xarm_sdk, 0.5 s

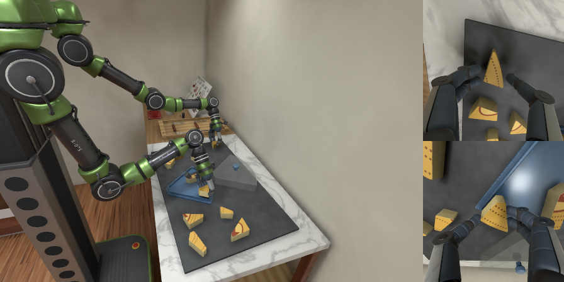R 535 -174 951, 12 3 -99, -23 97 0, 41, tips 0 -29 145, 12 28 146, -12 30 147. L 717 245 929, 0 0 -100, 19 -98 0, 43, tips 0 31 145, 12 -29 146, -12 -29 146. Base. Camera 323 -819 1585, 28 82 -50, 95 -31 4
right.set_servo_cartesian([534.8, -174.4, 951.2, -180.0, 6.9, -166.8])
right.set_gripper_position(275)
right.move_thumb(0.0, -29.1, 145.0)
right.move_index(11.5, 27.9, 146.4)
right.move_middle(-11.5, 29.7, 146.7)
left.set_servo_cartesian([717.1, 244.7, 929.4, -179.9, 0.1, 10.8])
left.set_gripper_position(288)
left.move_thumb(0.0, 30.6, 145.5)
left.move_index(11.5, -29.3, 146.5)
left.move_middle(-11.5, -29.1, 146.4)
base.move(0.0, 0.0, 0.0)

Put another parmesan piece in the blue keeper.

right.set_servo_cartesian([534.0, -174.5, 937.8, -180.0, 6.9, -166.8])
right.set_gripper_position(176)
right.move_thumb(0.0, -20.1, 143.2)
right.move_index(11.5, 20.1, 144.5)
right.move_middle(-11.5, 22.5, 145.3)
left.set_servo_cartesian([717.1, 244.7, 927.0, -179.9, 0.0, 10.8])
left.set_gripper_position(286)
left.move_thumb(0.0, 30.8, 145.1)
left.move_index(11.5, -28.9, 146.3)
left.move_middle(-11.5, -29.9, 146.4)
base.move(0.0, -0.1, 0.0)
